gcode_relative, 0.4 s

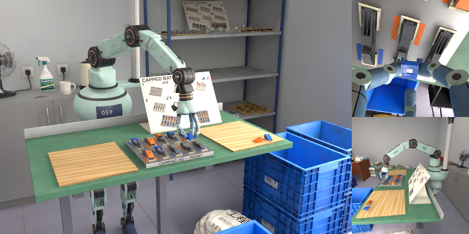R 671 207 86, 19 1 -98, 23 97 6, 32, tips 0 -20 147, 16 9 147, -29 17 146. Base. Camera 1967 -436 603, -87 39 -29, 41 91 -1

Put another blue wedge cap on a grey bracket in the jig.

G91 G1 X26.1 Y-63.6 Z-6.1 A0.3 B-0.8 C-10.0 S17.1
